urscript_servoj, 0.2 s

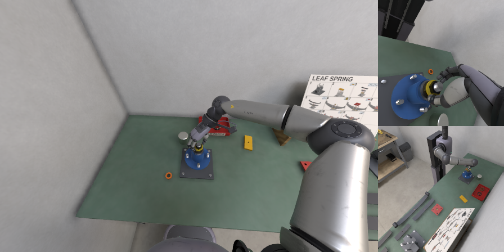R joints 112 34 60 94 147 65 95, 433 -13 174, 0 0 -100, -55 83 0, 39, tips 12 13 104, 20 65 105, 6 65 105, -8 33 55. Torso joints 836. Base. Head 4 49. Camera 129 4 646, 66 5 -75, 7 -100 0
servoj([1.9569, 0.5848, 1.0548, 1.6331, 2.5634, 1.1390, 1.6493])
rq_move(130)
set_thumb([0.012, 0.013, 0.104])
set_index([0.020, 0.065, 0.105])
set_middle([0.006, 0.065, 0.105])
set_ring([-0.008, 0.033, 0.055])
set_torso([0.836])
set_base([0.000, 0.000, 0.0000])
set_head([0.0750, 0.8487])

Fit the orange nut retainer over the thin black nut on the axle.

servoj([1.9604, 0.5781, 1.0653, 1.6202, 2.5693, 1.1708, 1.6301])
rq_move(129)
set_middle([0.006, 0.065, 0.106])
set_ring([-0.008, 0.034, 0.055])
